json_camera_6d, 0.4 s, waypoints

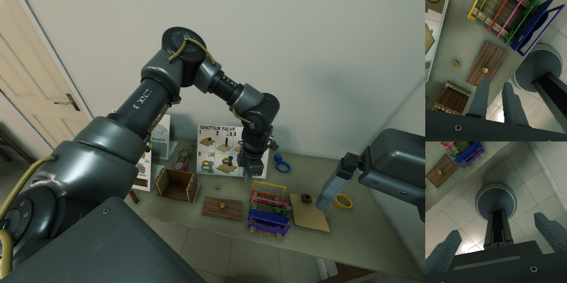R 210 108 200, 0 76 65, 81 38 -45, 110. L 130 134 598, -1 76 65, 11 64 -76, 20. Base. Head 36 40. Camera 779, 0 -76 -65
{"right": {"position": [0.210, 0.108, 0.200], "rotation": [0.582, -0.525, 0.621, 0.813, 0.375, -0.445], "gripper": 0.110}, "left": {"position": [0.130, 0.134, 0.598], "rotation": [0.994, -0.067, 0.091, 0.113, 0.645, -0.756], "gripper": 0.020}, "base": [0.000, 0.000, 0.000], "head": [0.620, 0.701]}

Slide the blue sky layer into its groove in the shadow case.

{"right": {"position": [0.210, 0.108, 0.200], "rotation": [0.582, -0.525, 0.621, 0.813, 0.376, -0.445], "gripper": 0.110}, "left": {"position": [0.198, 0.248, 0.619], "rotation": [0.969, 0.162, -0.187, -0.247, 0.626, -0.739], "gripper": 0.020}, "base": [0.000, 0.000, 0.000], "head": [0.619, 0.701]}
